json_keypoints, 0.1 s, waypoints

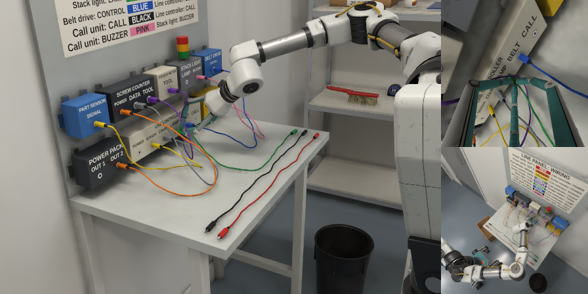R 798 -215 68, 75 10 -66, -65 -9 -75, 10, tips 0 -13 198, 9 5 198, -9 5 198. Base. Camera -56 759 584, 54 -73 -41, -81 -58 -4
{"arm": {"points": [708.3, -227.0, 147.3, 807.7, -214.1, 79.6, 788.3, -216.7, 57.2], "thumb": [0.0, -13.3, 198.1], "index": [9.1, 4.7, 198.1], "middle": [-9.0, 5.0, 197.9]}, "base": [0.0, 0.0, 0.000]}

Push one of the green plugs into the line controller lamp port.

{"arm": {"points": [686.9, -230.6, 168.0, 788.2, -217.3, 102.4, 763.5, -220.4, 74.4], "thumb": [0.0, -15.5, 199.7], "index": [13.4, 7.9, 199.7], "middle": [-13.7, 8.0, 199.5]}, "base": [-0.2, 0.1, 0.000]}
